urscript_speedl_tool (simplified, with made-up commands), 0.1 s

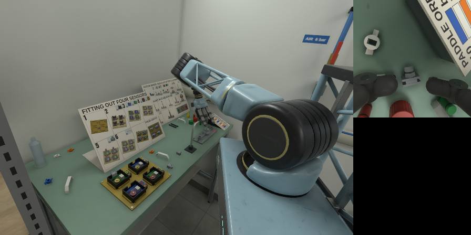R 238 569 1182, 26 96 -8, 28 -16 -95, 34, tips 0 -30 158, 30 125 156, 0 27 160, -30 123 158. Base. Camera 584, 3 43 90, 100 -8 0

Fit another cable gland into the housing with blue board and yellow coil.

speedl(in_tool([-0.002, 0.003, 0.002, 0.00, 0.00, 0.00]), a=5)
rq_move(210)
set_thumb([0.000, 0.031, 0.000])
set_index([0.000, 0.000, 0.000])
set_middle([0.000, -0.026, -0.001])
set_ring([0.000, 0.000, 0.000])
set_base([0.000, 0.000, 0.00])
